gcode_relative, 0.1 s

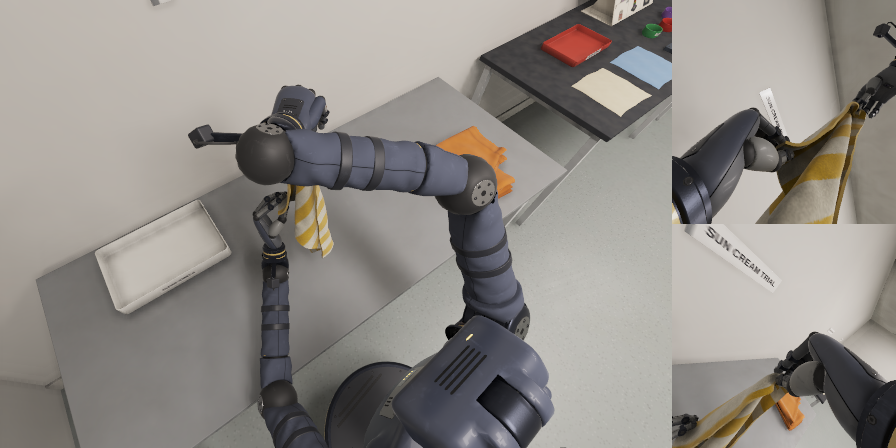R 551 -151 1387, 26 -39 -88, 49 -73 47, 0, tips 12 39 125, 21 51 126, 1 52 127, -12 47 122, -28 49 109. L 602 -118 1144, -6 -81 59, -77 -34 -54, 0, tips 15 -40 125, 21 -52 126, 2 -48 126, -12 -47 122, -28 -48 109. Base. Camera 177 139 1817, 36 -37 -86, -72 -69 0

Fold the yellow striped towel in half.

G4 P0
